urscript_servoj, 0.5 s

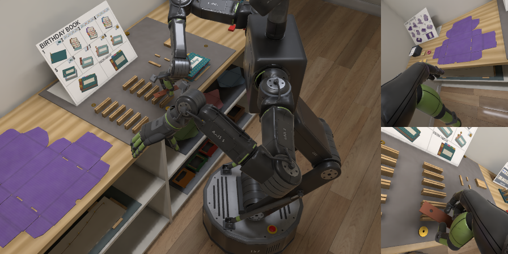R joints 98 16 -113 112 -105 102 -22, 412 -97 887, 1 0 -100, 48 -88 0, 12, tips 18 28 107, 18 64 108, 6 45 64, -10 41 58, -21 41 52. L joints 89 88 -59 119 85 -84 31, 402 390 1098, 0 -1 -100, -100 0 0, 96, tips 15 12 123, 21 -106 124, 4 -106 125, -13 -107 122, -28 -104 102. Torso joints 396. Base. Camera 274 1145 1990, 2 -69 -73, -100 -2 -2
servoj([1.7148, 0.2740, -1.9651, 1.9550, -1.8317, 1.7851, -0.3881]) # right
rq_move(224) # right
set_thumb([0.018, 0.028, 0.107]) # right
set_index([0.018, 0.064, 0.108]) # right
set_middle([0.006, 0.045, 0.064]) # right
set_ring([-0.010, 0.041, 0.058]) # right
set_little([-0.021, 0.041, 0.052]) # right
servoj([1.5496, 1.5362, -1.0343, 2.0737, 1.4889, -1.4643, 0.5414]) # left
rq_move(0) # left
set_thumb([0.015, 0.012, 0.123]) # left
set_index([0.021, -0.106, 0.124]) # left
set_middle([0.004, -0.106, 0.125]) # left
set_ring([-0.013, -0.107, 0.122]) # left
set_little([-0.028, -0.104, 0.102]) # left
set_torso([0.396])
set_base([0.000, 0.000, 0.0000])

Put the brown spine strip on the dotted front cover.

servoj([1.8441, 0.5124, -2.1178, 2.1248, -1.6232, 1.7541, -0.0201]) # right
rq_move(255) # right
set_thumb([0.018, 0.032, 0.105]) # right
set_index([0.019, 0.060, 0.106]) # right
set_middle([0.007, 0.044, 0.064]) # right
servoj([1.5493, 1.5362, -1.0345, 2.0726, 1.4886, -1.4645, 0.5402]) # left
set_base([0.000, 0.000, 0.0001])
